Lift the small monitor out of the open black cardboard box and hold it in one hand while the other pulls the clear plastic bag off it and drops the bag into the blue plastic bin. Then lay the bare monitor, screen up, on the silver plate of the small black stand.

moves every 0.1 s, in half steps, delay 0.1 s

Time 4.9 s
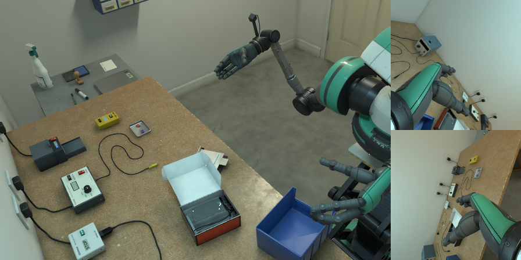C539 R514668542465501406416543532096t515488623i521606624m504606625r487607622l472604602e593730564 L549645376408510538535477591096t515512623i521394624m504394625r487393622l472396602e636711362

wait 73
Ri499500500m500493500r500499500
Ri497500500m500467494r500480501l501492504
Ri495500500m501445473r501448487l503463506
Ri495500500m502450457r502438457l507439486
Rm502473461r502459447l506447460
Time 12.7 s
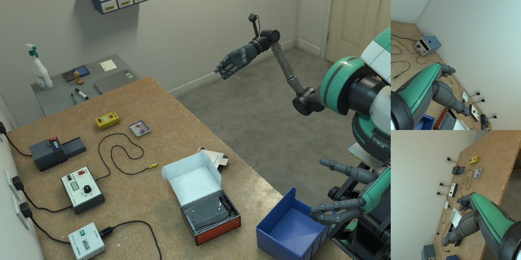C539 R514668542465501406416543532085t515488623i518605624m504571617r488581621l473591608e593730564 L549645376408510538535477591096t515512623i521394624m504394625r487393622l472396602e636711362

Rl504474456
Rm500498493r501499488l500497474
Rm500499495r500500498l500500492
Rr500500498l501500498
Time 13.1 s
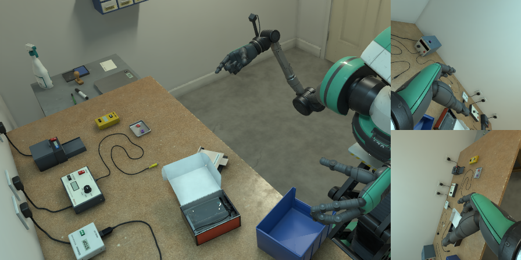C539 R514668542465501406416543532072t515488623i515605624m506544579r490540569l478539565e593730564 L549645376408510538535477591096t515512623i521394624m504394625r487393622l472396602e636711362

Rr500500496l501500496
Rr500500498l500501497
Rr500500498l500500498
Rl500500499 Li501500500r500513502l500503502
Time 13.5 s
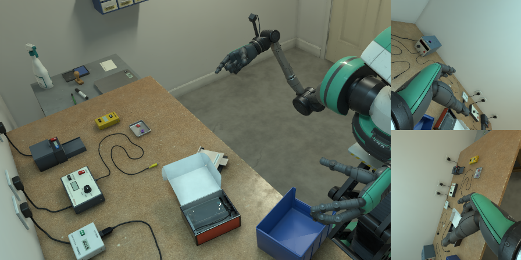C539 R514668542465501406416543532071t515488623i515605624m506543575r490540567l479539560e593730564 L549645376408510538535477591096t515512623i521394624m504394625r487393622l472396602e636711362

Li502500500m501500500r501546492l502524507
Li502500500m502500500r502561468l506556494
Lr502549450l507560465
Lr502521458l504537454
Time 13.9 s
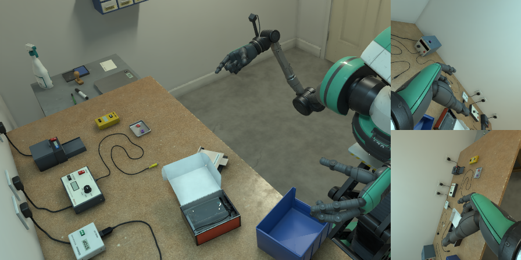C539 R514668542465501406416543532071t515488623i515605624m506543575r490540566l479539560e593730564 L549645376408510538535477591096t515512623i523395624m505394625r488440612l474425609e636711362

Ll501508467
Ll500499486
Lr500499495l501499495
hold
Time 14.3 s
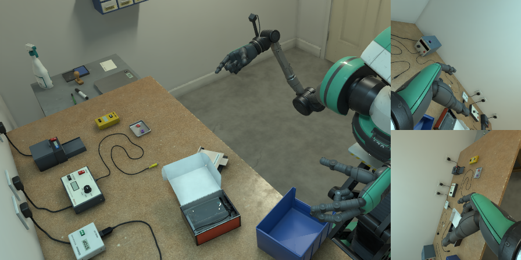C539 R514668542465501406416543532071t515488623i515605624m506543575r490540566l479539560e593730564 L549645376408510538535477591096t515512623i523394624m506394625r490461570l478461562e636711362

hold
hold
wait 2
Re481508486
Re462512473
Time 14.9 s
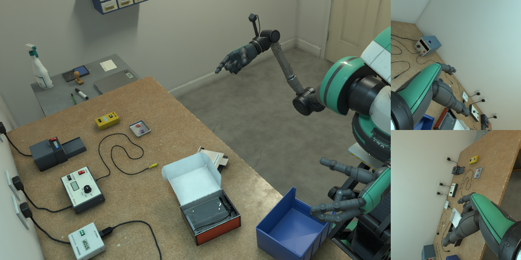C539 R514668542465501406416543532071t515488623i515605624m506543575r490540566l479539560e593730564 L549645376408510538535477591096t515512623i523394624m506394625r490460567l479461560e636711362

Re457512469
Re457510469
R499500498t500502501i500492502e461508471
R492506486503502498500t500507502i500487502e486504487
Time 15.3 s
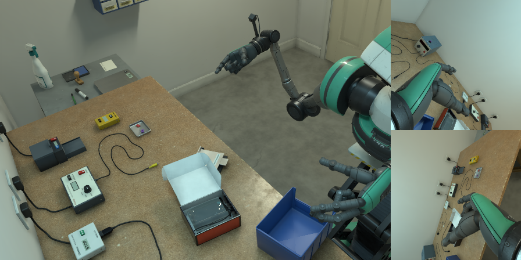C539 R513668542465501406416543532071t515488623i515605624m506543575r490540566l479539560e584733558 L549645376408510538535477591096t515512623i523394624m506394625r490460567l479461560e636711362

R481516470509502495500t500512501i500484501e508500502
R467528450514504492500t500513501i500488500
R457536432517504490500i500490500
R451542424519506489500i500488500
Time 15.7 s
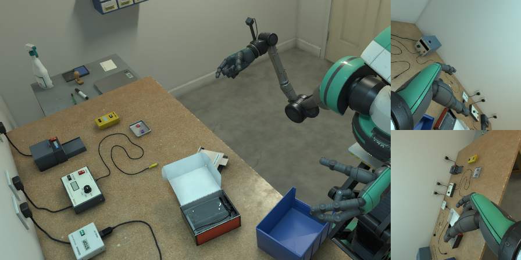C539 R509671536464508407418544536053t515498624i515588625m506543575r490540566l479539560e584733557 L549645376408510538535477591096t515512623i523394624m506394625r490460567l479461560e636711362

R449544421519506489500i500488500
R451542422520506491500t500502498i500488500e482488508
R454542422522506490500t500507499i500488500e474480510
R458544421523506487500t500510500i500487500e470468519
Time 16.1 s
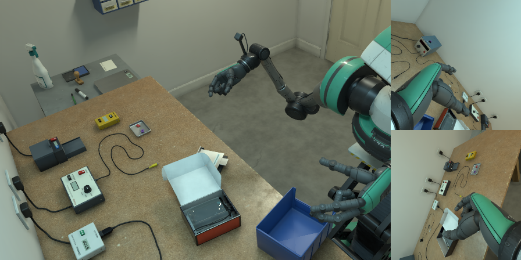C539 R499681519462524411422544545039t515504625i515574626m506543575r490540566l479539560e582731559 L549645376408510538535477591096t515512623i523394624m506394625r490460567l479461560e636711362

R458544418523508487500t500512500i500494500e464454525
R460544417523508487500t500512500i500494500
R463544418523508487500t500511500
R468544419524506486500t500511500
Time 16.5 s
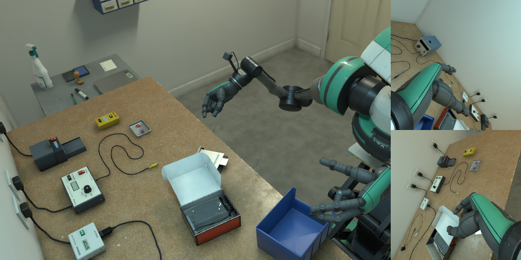C539 R490692502461542418429542556021t515517625i515563626m506543575r490540566l479539560e574722564 L549645376408510538535477591096t515512623i523394624m506394625r490460567l479461560e636711362

R472542426524506486500t500512500
R477538430524508486500t500504499i501495498m500500499e430434482
R482536435523508487500t501511496i503486495m500500497r500501498l500500498e430466450
R483534434523508487500t500503500i500501500m500501500r500500501l501500500e433496425
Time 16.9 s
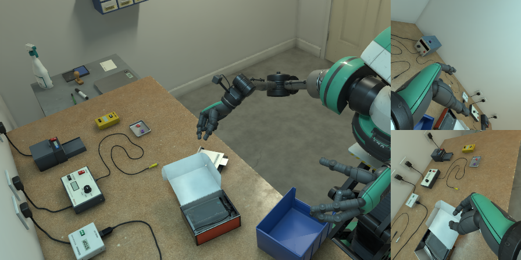C539 R484702486462560429436538567006t515530624i516559625m506543574r490540566l479539560e560706564 L549645376408510538535477591096t515512623i523394624m506394625r490460567l479461560e636711362

R486536425526508485500t500507499i500498499m500501500r500500499l500500499
R490538416530508483500t501512497i501492497m500500498r500500498l500501498
R499536413532508484500t499498501i499505501m500500501r500500501l500500501
R508532415532508484500
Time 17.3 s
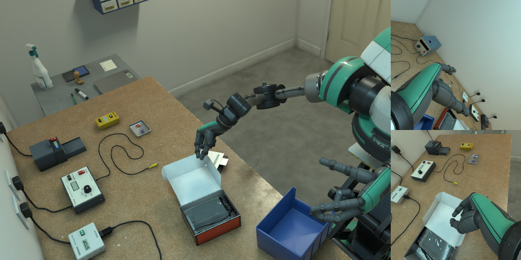C539 R481711470466577445444530577000t516538622i517552623m506544573r490540564l478539558e546707543 L549645376408510538535477591096t515512623i523394624m506394625r490460567l479461560e636711362

R513526421528506484500t499494502m500500502r500500502l500500501e463466406
R517522428526506485500l500500501e461422435
R522518433526508485500e464394440
R526518432528508484500l501500500e474390425
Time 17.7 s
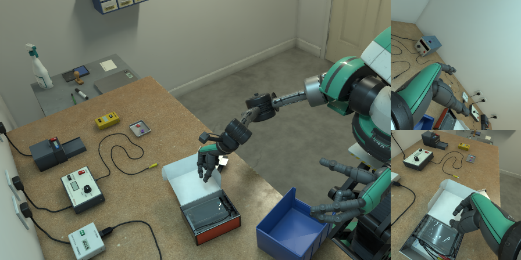C539 R484718454474590466451518585003t515533624i516560625m506544575r490540566l478539559e537700523 L549645376408510538535477591096t515512623i523394624m506394625r490460567l479461560e636711362

R532516430530508483500e488398406
R535514428531508482500e505412387 L502500499
R529506445524506486500e513438405
R515500473e509470451
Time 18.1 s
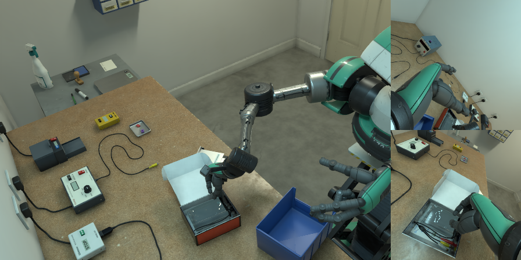C539 R490722440483598488458504591004t515533624i516560625m506544575r490540566l479539560e535678502 L549645376408510538535477591096t515512623i523394624m506394625r490460567l479461560e636711362

hold
hold
R500500504500500500500
hold
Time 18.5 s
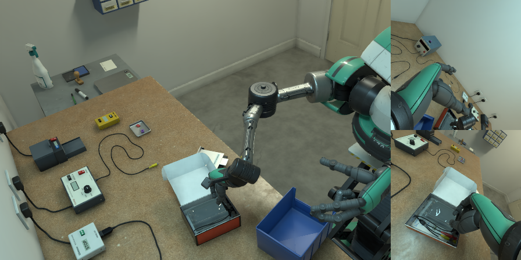C539 R492722437486599493459500591004t515533624i516560625m506544575r490540566l479539560e536674497 L549645376408510538535477591096t515512623i523394624m506394625r490460567l479461560e636711362

hold
hold
R497512502500496500500e499496503
R490528506500494500500e499496510
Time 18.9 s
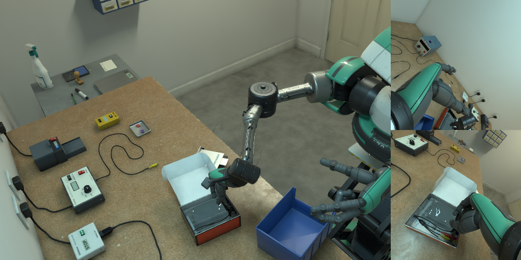C539 R492722437485599494459500591004t515533624i516560625m506544575r490540566l479539560e536674497 L550645376408510538535477591096t515512623i523394624m506394625r490460567l479461560e636711362

R485542511500490500500e496504514
R482554513500486500500
R480560513500486500500
R482558513500486500500
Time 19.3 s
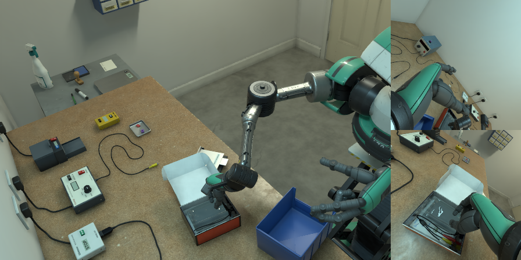C539 R489731438486599493453500588004t515533624i516560625m506544575r490540566l479539560e535676499 L549645376408510538535477591096t515512623i523394624m506394625r490460567l479461560e636711362

R489540509
R495522503
R498514501
R500514500
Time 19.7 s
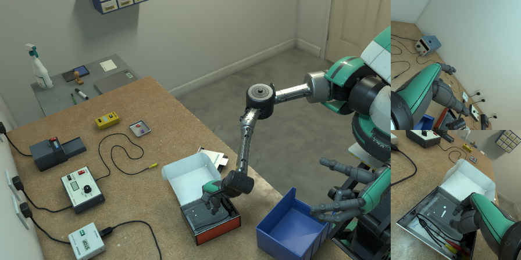C539 R487740440487599492447500585004t515533624i516560625m506544575r490540566l479539560e535680501 L549645376408510538535477591096t515512623i523394624m506394625r490460567l479461560e636711362

hold
hold
hold
hold
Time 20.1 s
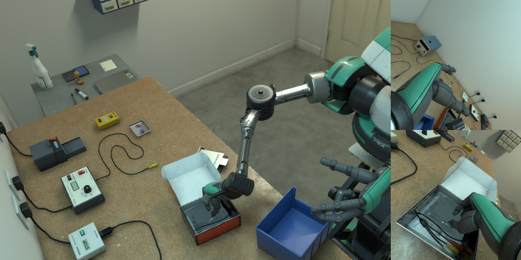C539 R487741440487599492447500585004t515533624i516560625m506544574r490540566l479539560e535680501 L550645376408510538535477591096t515512623i523394624m506394625r490460567l479461560e636711362

Ri499501501
R502502499t500499500
R503504496
R504504491
R507504484
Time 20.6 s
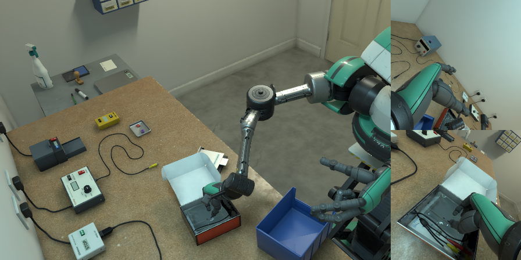C539 R487741440486599492448500585004t515533624i515560626m506544574r490540566l479539560e535681501 L550645376408510538535477591096t515512623i523394624m506394625r490460567l479461560e636711362

R508504482i500501500
R510504481
R510504481
R508504482t500498501
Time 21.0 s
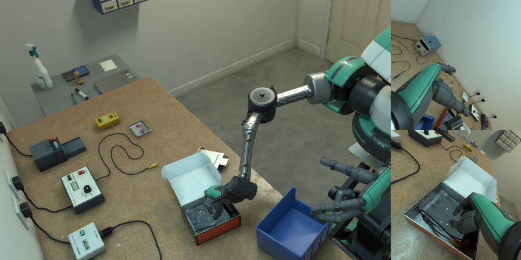C539 R488741436486599492448499585004t515534624i515561626m506544574r490540566l479539560e536681498 L550645376408510538535477591096t515512623i523394624m506394625r490460567l479461560e636711362

R508504482e504496482
R510504481
R508498482t500497501
R506488490
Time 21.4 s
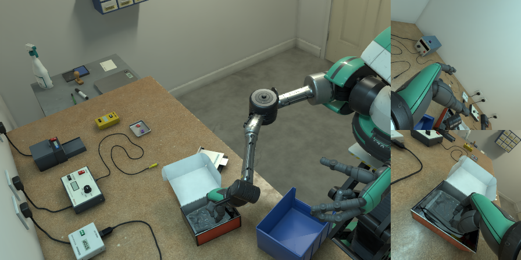C539 R490741433486599492448499585003t515534624i515562626m506544574r490540566l479539560e536680495 L550645376408510538535477591096t515512623i523394624m506394625r490460567l479461560e636711362

R497482504499508498500
R487480519500522500500
R486486519500524500500t500501500
R494494510500514500500t500501499
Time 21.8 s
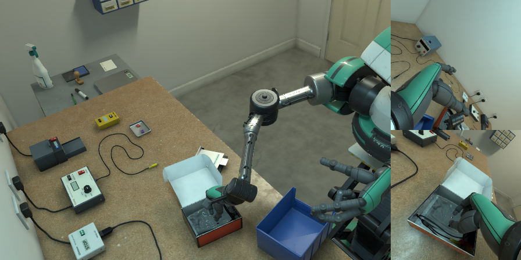C539 R489738434486599493456500590006t515531625i516561626m506544574r490540566l479539560e537680493 L550645376408510538535477591096t515512623i523394624m506394625r490460567l479461560e636711362

hold
hold
hold
hold
hold
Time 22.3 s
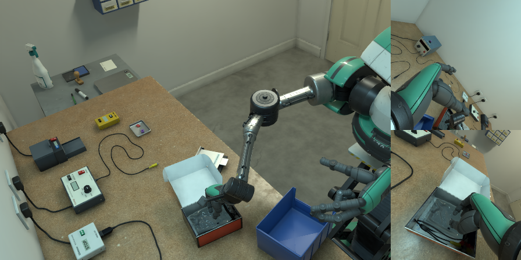C539 R488738435486599494459500591005t515532624i516561626m506544574r490540566l479539560e537680492 L549645376408510538535477591096t515512623i523394624m506394625r490460567l479461560e636711362

Rt498483500i503507500
Rt496474500i503510501
Rt496474500i503514503
Ri503514501
Ri502515500
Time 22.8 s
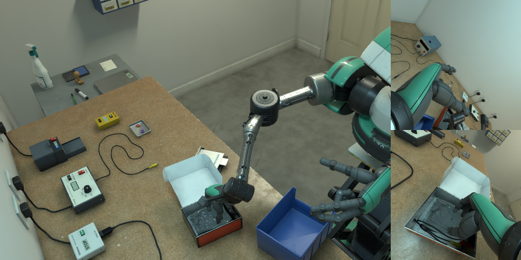C539 R488738435486599494459500591033t512510625i518572627m506544574r490540566l479539560e537680492 L549645376408510538535477591096t515512623i523394624m506394625r490460567l479461560e636711362

Ri501515499
Ri500514499
Ri500510499
Ri500507499
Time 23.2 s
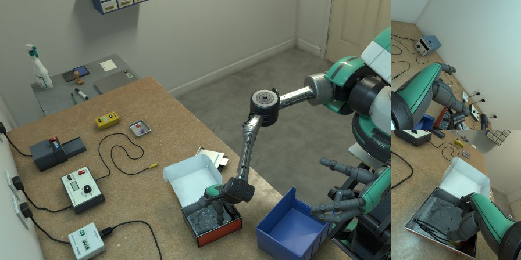C539 R488738435486599494459500591049t511503624i520591627m506544574r490540566l479539560e537680492 L549645376408510538535477591096t515512623i523394624m506394625r490460567l479461560e636711362

Ri500505499
Ri501506499
Ri501506499
Ri501506499
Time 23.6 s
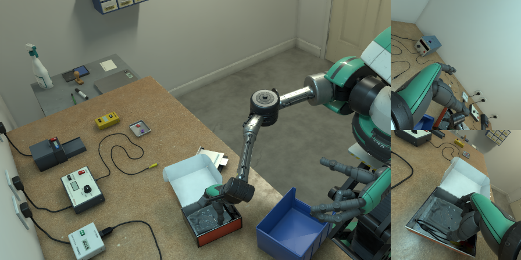C539 R488738435486599494459500591053t510503624i520598626m506544574r490540566l479539560e537680492 L549645376408510538535477591096t515512623i523394624m506394625r490460567l479461560e636711362

Ri501508498
Ri501509497
hold
Ri500503499
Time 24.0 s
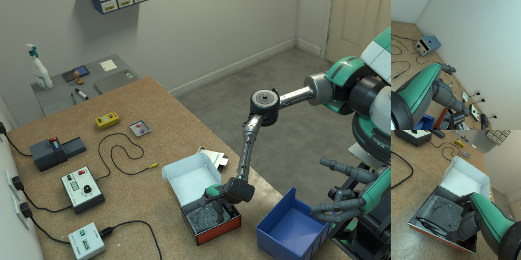C539 R488738435486599494459500591056t510503624i522605624m506544574r490540566l479539560e537680492 L549645376408510538535477591096t515512623i523394624m506394625r490460567l479461560e636711362

Rt501500499i499498500
Rt502500499i498494502
Ri498493502
Rt501499500i500497501
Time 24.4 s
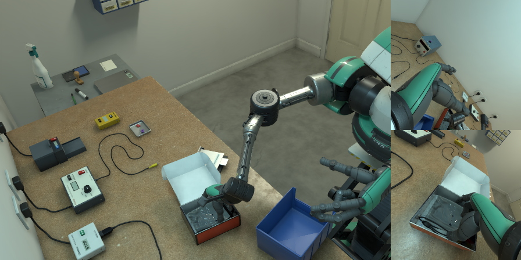C539 R488738435486599494459500591055t511504624i521604624m506544574r490540566l479539560e537680493 L549645376408510538535477591096t515512623i523394624m506394625r490460567l479461560e636711362

Rt502498501i501500500
R500500500
Rt503498501
Rt503499501
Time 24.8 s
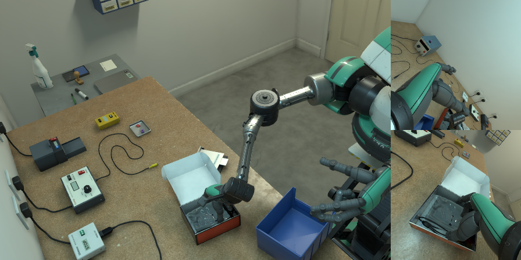C539 R488738435486599494459500591055t513503624i521602625m506544574r490540566l479539560e537680493 L549645376408510538535477591096t515512623i523394624m506394625r490460567l479461560e636711362

Rt503500501
Rt502501500
Rt497502499
R499502503t495501499
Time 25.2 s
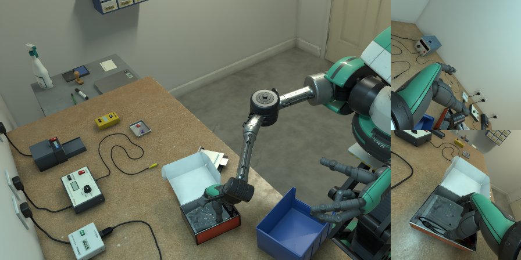C539 R488738435486599494459500591056t516502625i521602625m506544574r490540566l479539560e537680493 L549645376408510538535477591096t515512623i523394624m506394625r490460567l479461560e636711362

R497506506
R497512511
R497516511t499500500
R497516506i500501500
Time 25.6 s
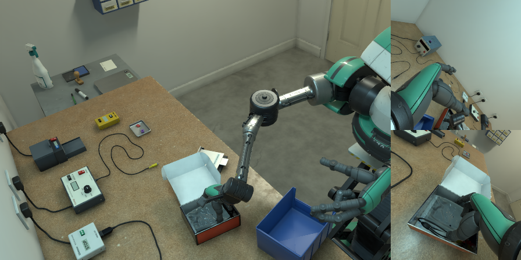C539 R488739436486599494459500591054t512503624i521602625m506544574r490540566l479539560e537680493 L549645376408510538535477591096t515512623i523394624m506394625r490460567l479461560e636711362

R499514503i500503499
R501514502i500504499
R499516503i500504499
R498518501i500506498
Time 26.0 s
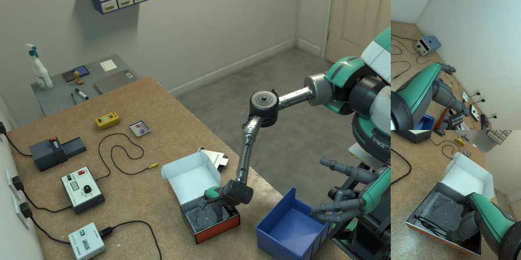C539 R488742437486599494459500591054t511503624i521601626m506544574r490540566l479539560e537682494 L550645376408510538535477591096t515512623i523394624m506394625r490460567l479461560e636711362

R498518501
R499516503i500506498
R499510503
Ri499505498
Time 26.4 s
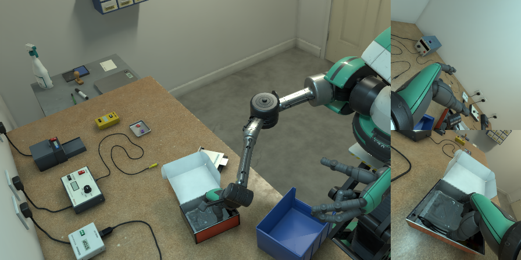C539 R488745437485599494459499591055t511503624i521603625m506544574r490540566l479539560e537683493 L550645376408510538535477591096t515512623i523394624m506394625r490460567l479461560e636711362

Ri499505498
Ri499506498
hold
Rt504501500i494500499
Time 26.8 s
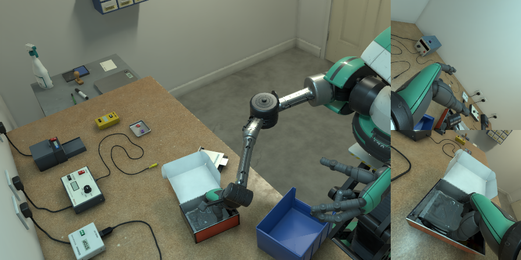C539 R487745437485599494459500591056t511503624i521604625m506544574r490540566l479539560e537683494 L550645376408510538535477591096t515512623i523394624m506394625r490460567l479461560e636711362

R499502503t504503500i494500499
R499502503i496500500
R499500503t503505500
R499500503t502505500
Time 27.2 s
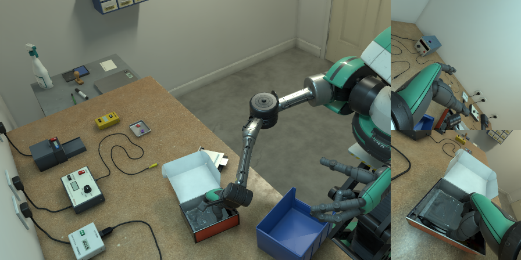C539 R487745437486599494459500591054t513504624i516604624m506544574r490540566l479539560e537684494 L549645376408510538535477591096t515512623i523394624m506394625r490460567l479461560e636711362

R497500504500500500500
Rt501502500
Rt501511500i499486503m500500499r500500499l500500499
Rt502523499i500475504m500500497r500500497l500500497
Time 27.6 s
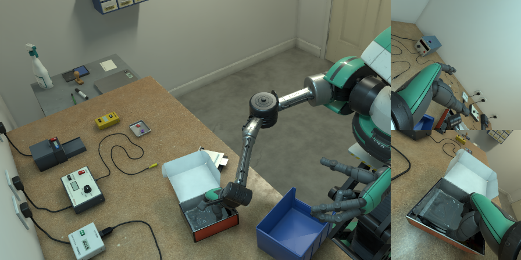C539 R487745437486599494459500591055t514504624i516605624m506544574r490540566l479539560e537684494 L550645376408510538535477591096t515512623i523394624m506394625r490460567l479461560e636711362

Rt503533496i501465503
Rt503534496i502468502m500500497r500500497l501500497
Ri501469501m500500497r500500497l501501498
Rt503535495i501469501m500500497l501501498
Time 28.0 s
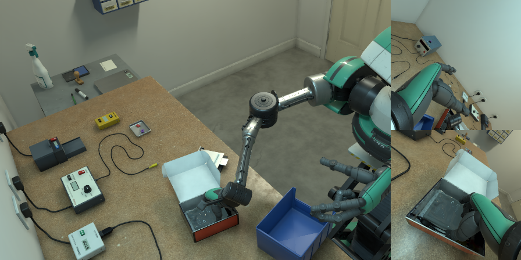C539 R487745438486599494459500591051t514505624i516597626m506544571r490540563l479539557e537683494 L549645376408510538535477591096t515512623i523394624m506394625r490460567l479461560e636711362

R500502500m500500497r500500497l500500498
Rm500500497l500500498
Rm500500497r500501497l500500498
Rm500500497l500501498
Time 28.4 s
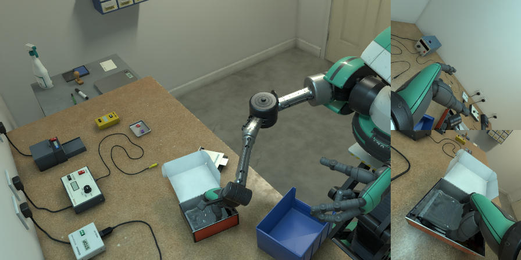C539 R487745438486599494459500591050t514504624i516596626m506544567r490540559l479540554e537684494 L550645376408510538535477591096t515512623i523394624m506394625r490460567l479461560e636711362

Rm500500497r500501498
Rr500501498l500501499
Rm500501498l500501499
Rr499501499
Rr499502499
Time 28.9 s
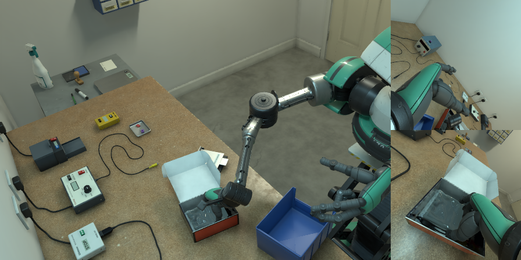C539 R487745438486599494459500591051t514504624i516596626m506545563r490542556l478542551e537684494 L550645376408510538535477591096t515512623i523394624m506394625r490460567l479461560e636711362

hold
hold
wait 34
R500492500 L496492505494504501500t500495501i500508501m500505500
R500480500 L491482512489508504500t500490501i500514501m500511500
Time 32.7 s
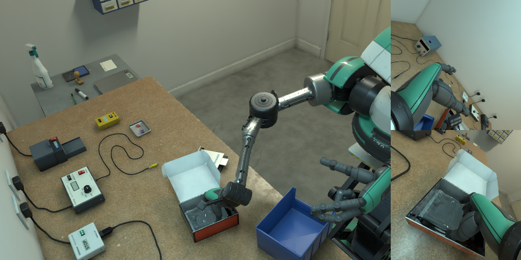C539 R487745438486599494459500591051t514504624i516596626m506545563r490543556l478542551e537684494 L549645376408510538535478591096t515512623i523395624m506394625r490460567l479461560e636711362

R500466500i501470500e498478501 L486472517481512506500t500489501i501514501m500512500
R501454502 L483466523475516509500t500487500i501511500m500512500
R501434502i501470500 L484462525474518510500t500488500i500511500m500512500
R503416501t503536495i501470500 L485464527473518508500t500488500i500511500m500512500
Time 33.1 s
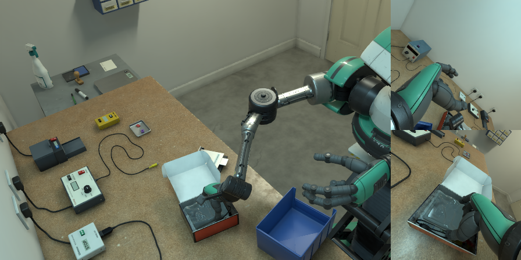C539 R487737438486599494459500591050t514504624i516595626m506545563r490543556l478542551e536680495 L546639380412512546545493589072t515497624i524412626m506409625r490460567l479461560e635708361

R503408501e500454504 L485466527473518508500t500488500i500504500m500512500
R504408500498498501500e503438505 L485468527474520510500t500495500i500505500m500505500
R507410501492486502500e502428529 L488470527474520510500t500497500m500504500
R511410503487474505500e499438551 L491468528474518510500t500499500i500502500l500500499
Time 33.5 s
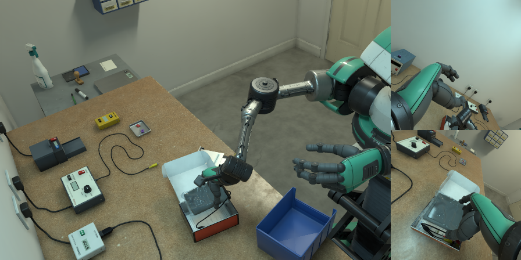C539 R488718437485599492457501590050t514504624i515595626m506545563r490543556l478542551e536670497 L543632386418517555557514581050t515486624i524421626m506421625r490460567l479461560e632704360

R515412506482470505500e500450564 L490472531474518510500t500488499i499506499m500507499r500500497l500500498
R515414506482468505500 L490472531474518510500t500499500i500501500m500501500r500500499l500500499
R515414503482468505500 L492474530474518507500t500501500i500499500l500500501
R515414503482468505500 L492478527474518507500r500500501l500500501
